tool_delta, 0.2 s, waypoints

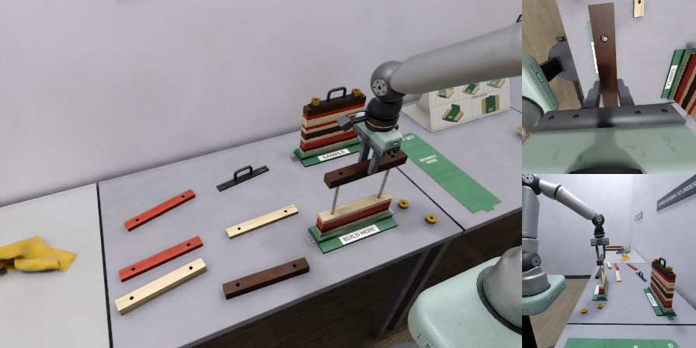R 255 540 621, 1 100 5, -39 -4 92, 29. Camera 777, 0 68 74, 100 1 0

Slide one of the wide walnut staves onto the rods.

R500500505500500500471
